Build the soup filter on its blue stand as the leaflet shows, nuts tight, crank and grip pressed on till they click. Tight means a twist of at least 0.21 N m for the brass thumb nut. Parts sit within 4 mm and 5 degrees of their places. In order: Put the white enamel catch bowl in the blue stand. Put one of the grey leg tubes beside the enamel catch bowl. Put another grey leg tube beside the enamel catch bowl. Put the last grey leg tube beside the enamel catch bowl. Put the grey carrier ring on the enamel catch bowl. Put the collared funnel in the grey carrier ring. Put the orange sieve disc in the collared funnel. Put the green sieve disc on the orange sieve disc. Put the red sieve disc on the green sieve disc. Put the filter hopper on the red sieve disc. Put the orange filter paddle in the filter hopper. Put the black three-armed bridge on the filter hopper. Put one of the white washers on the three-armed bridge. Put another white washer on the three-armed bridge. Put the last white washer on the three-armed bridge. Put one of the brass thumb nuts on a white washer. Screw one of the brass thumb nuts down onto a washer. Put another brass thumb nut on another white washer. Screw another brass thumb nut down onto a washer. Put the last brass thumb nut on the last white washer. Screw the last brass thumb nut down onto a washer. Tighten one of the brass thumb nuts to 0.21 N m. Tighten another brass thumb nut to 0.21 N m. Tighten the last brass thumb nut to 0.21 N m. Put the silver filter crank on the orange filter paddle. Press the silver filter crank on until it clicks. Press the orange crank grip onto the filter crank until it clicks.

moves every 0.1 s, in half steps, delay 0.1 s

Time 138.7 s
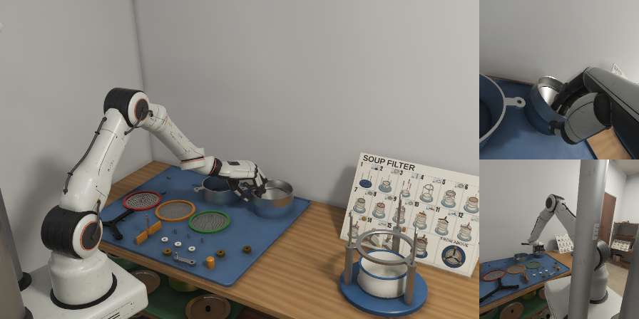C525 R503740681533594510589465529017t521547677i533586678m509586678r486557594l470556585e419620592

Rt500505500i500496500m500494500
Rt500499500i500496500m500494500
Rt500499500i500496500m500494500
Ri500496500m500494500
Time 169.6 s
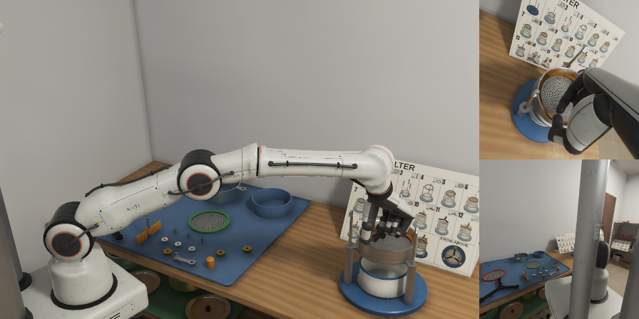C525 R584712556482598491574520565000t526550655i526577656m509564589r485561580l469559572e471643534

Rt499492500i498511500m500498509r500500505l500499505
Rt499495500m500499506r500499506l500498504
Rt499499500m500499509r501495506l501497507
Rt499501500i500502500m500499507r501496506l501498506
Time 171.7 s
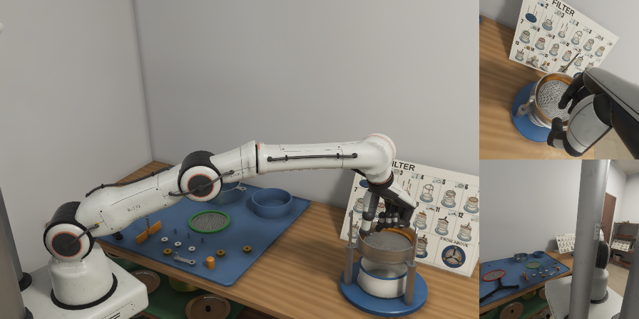C525 R584705556481598491573520565009t524545655i525589656m509561605r486557594l469556585e472644534

R462436471502504496500
R450428468501504498500
R438432478501504498500
R425446497
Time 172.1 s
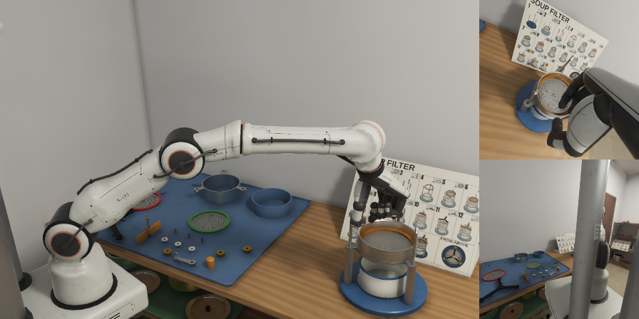C525 R574690550484598493576517563011t524544655i525590656m509562605r486557594l469556585e459623531

R422466515501504498500
R424492537502506496500
R427516554502508496500
R422528567502510496500
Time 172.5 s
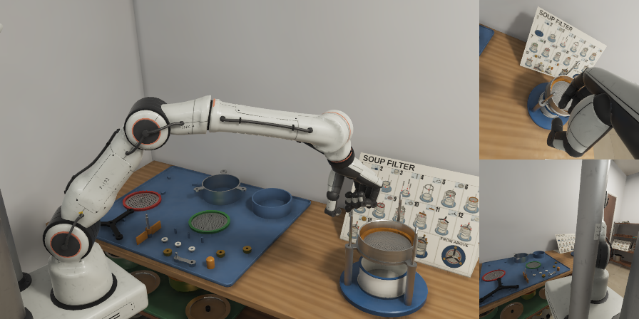C525 R558688557486599495579514559011t524544655i525590656m509562605r486557594l469556585e441606534

R413532576502510496500
R409536583500508494500
R405538586500506494500
R405538586502508496500
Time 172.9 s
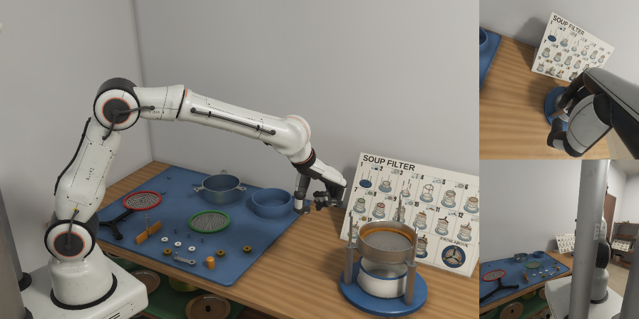C525 R542695573490599496583511554011t524544655i525590656m509562605r486557594l469556585e428598537

R407538582502508496500
R406540584502508494500
R408538585502508494500
R412536580502506496500
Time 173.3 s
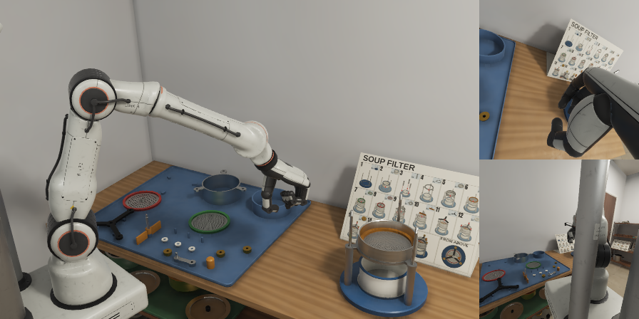C525 R520705594494600498588506548011t524544655i525590656m509562605r486557594l469556585e411592540

R422532571503506497500
R430530564503506497500
R436526560502506496500
R437526556501506498500
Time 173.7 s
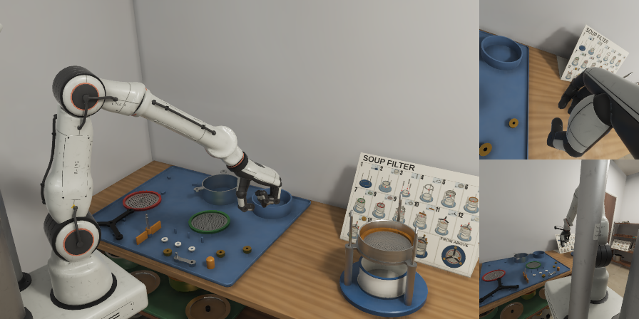C525 R504712609498600499590503544011t524544655i525590656m509562605r486557594l469556585e405591542

R440524555503506497500
R441526553503506497500
R441526553503506497500
R443526554503506497500
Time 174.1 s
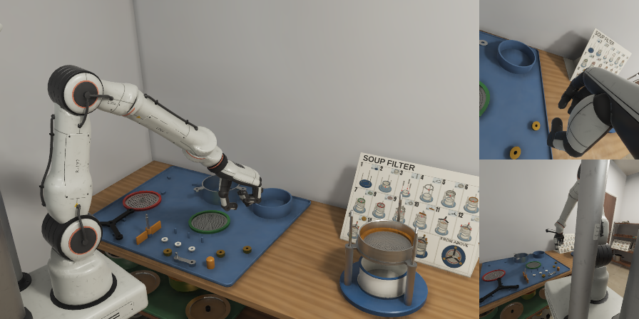C525 R493717619500600500591500541011t524544655i525590656m509562605r486557594l469556585e403591544

R432530563502506496500
R421534573502506496500
R414536581502508496500
R410540584504510495500
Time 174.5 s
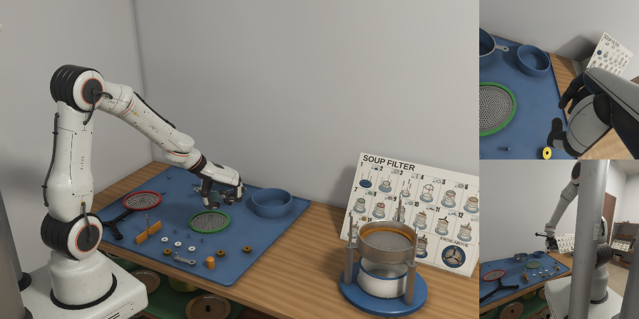C525 R477724634503600500593497536011t524544655i525590656m509562605r486557594l469556585e403592551

R414544581504508495500
R419550572503506497500
R429556561
R441558547
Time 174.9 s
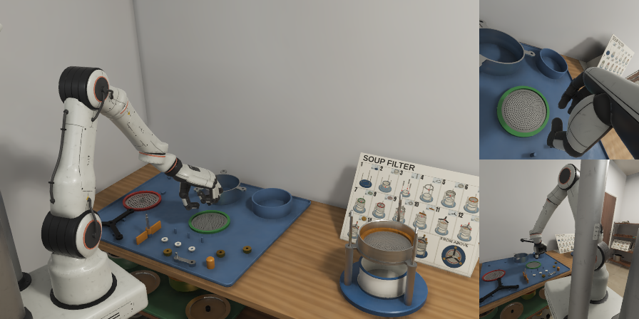C525 R457736653507600502595493530011t524544655i525590656m509562605r486557594l469556585e401599570

R455556535502500501500
R465550526
R473538519
R479528513
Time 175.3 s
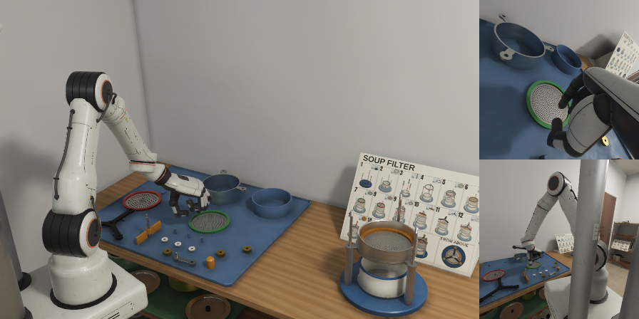C525 R448748660507600502595493530011t524544655i525590656m509562605r486557594l469556585e400605581

R489516506
hold
hold
hold
